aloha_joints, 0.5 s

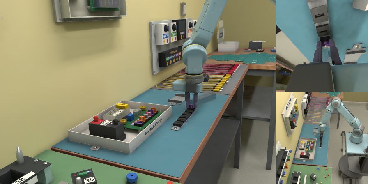R joints 20 42 19 121 -42 26 -70, 491 -44 23, 0 0 -100, 100 0 0, 17. Torso joints 515. Base. Camera 230 855 342, 47 -84 -27, -88 -47 -6
[0.357, 0.726, 0.334, 2.110, -0.725, 0.457, -1.222, 0.24, 0.515, 0.000, 0.000, 0.000]

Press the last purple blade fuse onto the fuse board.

[0.391, 0.654, 0.392, 2.095, -0.669, 0.572, -1.252, 0.00, 0.515, 0.000, 0.000, 0.000]
